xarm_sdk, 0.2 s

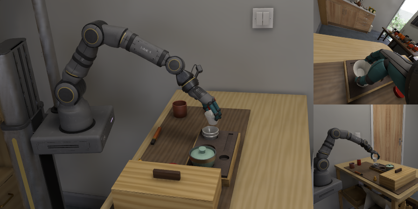R 608 -133 125, 28 20 -94, 57 -82 0, 49, tips 13 9 105, 18 71 106, 3 69 105. Base. Camera 576 -1406 767, -12 90 -42, 99 9 -8
arm.set_servo_cartesian([608.4, -133.2, 125.3, -179.9, -20.1, 34.5])
arm.set_gripper_position(512)
arm.move_thumb(12.8, 9.0, 104.5)
arm.move_index(18.3, 70.8, 105.7)
arm.move_middle(3.1, 69.5, 105.1)
base.move(0.0, 0.0, 0.0)

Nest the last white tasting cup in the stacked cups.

arm.set_servo_cartesian([598.6, -153.2, 119.2, -180.1, -20.0, 34.0])
arm.set_gripper_position(354)
arm.move_thumb(12.9, 20.9, 103.4)
arm.move_index(17.9, 62.5, 105.4)
arm.move_middle(3.5, 64.3, 104.5)
base.move(-0.1, -0.1, 0.0)
